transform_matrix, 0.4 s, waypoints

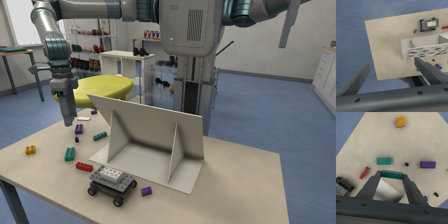R 561 -306 893, -1 0 -100, -85 -53 0, 63. L 551 285 1216, 0 0 -100, 0 -100 0, 128. Base. Camera 1050 301 1249, -84 -34 -42, -39 92 3
right matrix: 0.535 -0.845 -0.005 0.561 -0.845 -0.535 0.001 -0.306 -0.004 0.004 -1.000 0.893; gripper: 0.063
left matrix: 1.000 0.000 -0.001 0.551 0.000 -1.000 0.001 0.285 -0.001 -0.001 -1.000 1.216; gripper: 0.128
base: 0.000 0.000 0.000

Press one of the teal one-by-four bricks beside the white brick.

right matrix: 0.827 -0.563 0.002 0.634 -0.563 -0.827 0.000 -0.230 0.001 -0.001 -1.000 0.910; gripper: 0.046
left matrix: 1.000 0.000 -0.003 0.551 0.000 -1.000 0.000 0.285 -0.003 0.000 -1.000 1.216
